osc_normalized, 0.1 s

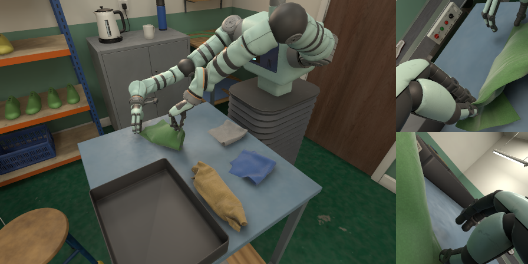R 684 -78 26, 25 47 -85, 41 74 53, 38, tips 13 14 105, 17 65 105, 4 65 105. L 574 82 98, 0 0 -100, -98 18 0, 0, tips 13 -31 105, 18 -41 105, 5 -40 105. Base. Camera 854 686 576, -41 -68 -60, -85 52 -1

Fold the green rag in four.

[0.017, -0.004, -0.001, 0.002, 0.009, -0.013, -0.14, 0.000, 0.000, 0.000, 0.000, 0.000, 0.000, 0.000, 0.000, 0.000, 0.000, 0.000, 0.000, 0.000, 0.000, 0.000, 1.00, 0.000, 0.000, 0.000, 0.000, 0.000, 0.000, 0.000, 0.000, 0.000, 0.000, 0.000, 0.000]
